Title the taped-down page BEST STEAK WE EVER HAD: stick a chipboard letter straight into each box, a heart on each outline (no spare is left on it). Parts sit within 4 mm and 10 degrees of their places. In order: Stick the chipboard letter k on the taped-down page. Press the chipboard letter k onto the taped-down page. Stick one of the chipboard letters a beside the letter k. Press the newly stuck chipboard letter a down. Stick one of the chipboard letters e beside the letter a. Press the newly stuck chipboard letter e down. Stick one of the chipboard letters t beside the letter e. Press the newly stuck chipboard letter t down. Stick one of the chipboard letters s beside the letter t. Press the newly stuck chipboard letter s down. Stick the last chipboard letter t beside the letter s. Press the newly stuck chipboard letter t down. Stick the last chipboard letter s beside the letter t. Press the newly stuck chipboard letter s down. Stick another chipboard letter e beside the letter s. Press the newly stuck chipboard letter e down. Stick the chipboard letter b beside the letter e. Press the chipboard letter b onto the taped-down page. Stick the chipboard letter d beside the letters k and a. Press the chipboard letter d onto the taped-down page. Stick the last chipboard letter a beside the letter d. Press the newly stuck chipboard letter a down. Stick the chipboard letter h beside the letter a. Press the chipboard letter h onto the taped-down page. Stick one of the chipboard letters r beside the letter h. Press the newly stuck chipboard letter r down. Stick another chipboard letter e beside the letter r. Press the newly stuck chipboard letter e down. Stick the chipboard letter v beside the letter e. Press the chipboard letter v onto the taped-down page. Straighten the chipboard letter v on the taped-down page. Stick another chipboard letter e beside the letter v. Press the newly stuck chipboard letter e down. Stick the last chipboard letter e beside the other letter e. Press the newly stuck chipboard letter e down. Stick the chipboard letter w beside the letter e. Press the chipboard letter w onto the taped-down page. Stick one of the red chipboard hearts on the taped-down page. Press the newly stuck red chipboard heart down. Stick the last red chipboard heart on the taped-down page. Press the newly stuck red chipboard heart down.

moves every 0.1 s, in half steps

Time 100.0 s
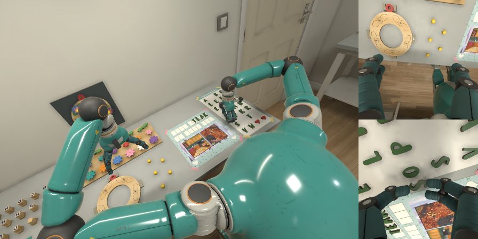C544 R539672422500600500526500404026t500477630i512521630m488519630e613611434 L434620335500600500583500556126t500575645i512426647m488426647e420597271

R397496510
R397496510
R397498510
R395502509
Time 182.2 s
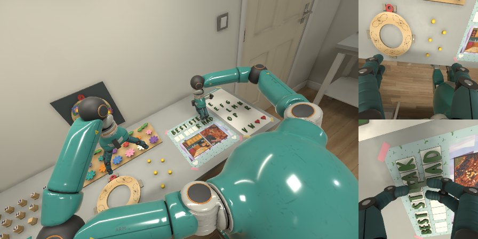C544 R504671430500600500536500407028t500476630i512522630m488519630e579616436 L434620335501600500583499556126t500575645i512426647m488426647e420597271

R447512428
R451510434
R461512447
R474510462
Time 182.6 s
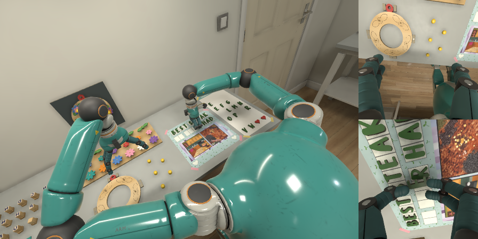C544 R494673416500600500536500407028t500476630i512522630m488519630e567618433 L434620335501600500583499556126t500575645i512426647m488426647e420597271

R485506480
hold
hold
R502500501
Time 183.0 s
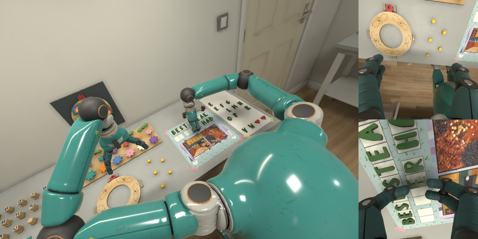C544 R492674414500600500536500407028t500476630i512522630m488519630e565619432 L434620335501600500583499556126t500575645i512426647m488426647e420597271

hold
R500508500
R498514499500502500500
R500514500
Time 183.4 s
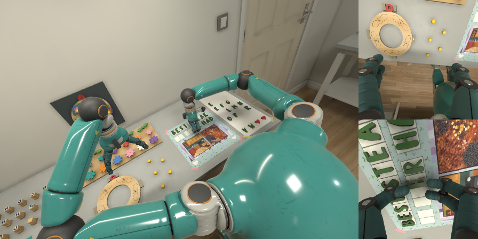C544 R492676413500600500536500407028t500476630i512522630m488519630e565620432 L434620335501600500583499556126t500575645i512426647m488426647e420597271

R500510500
R500508500
R500506500i500498500
Rt500501500i500499500
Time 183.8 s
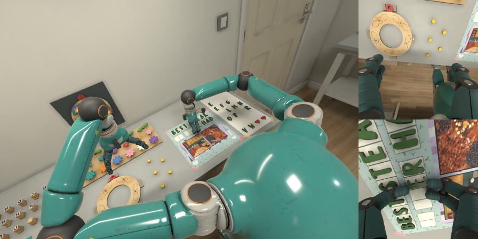C544 R492677413500600500535500406027t500476630i512522631m488519630e565621432 L434620335501600500583499556126t500575645i512426647m488426647e420597271

Rt500499500i500501500m500501500
R500500500t500497500i500502499m500502500
Ri500503500m500503500
Ri500502500m500504500
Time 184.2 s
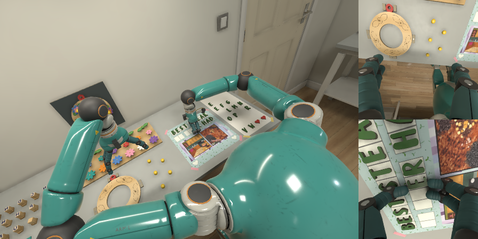C544 R492677413500600500535500406031t500474630i512524630m488521630e565621432 L434620335501600500583499556126t500575645i512426647m488426647e420597271

hold
Rt500501500m500502501
R500498500
R500494500
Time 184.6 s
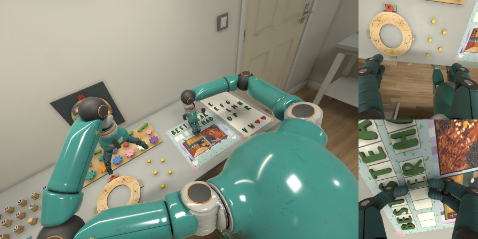C544 R492677413500600500535500406033t500474629i512525631m488524631e565621432 L434620335501600500583499556126t500575645i512426647m488426647e420597271

R503490499
R509492489
R515498481
R515502481
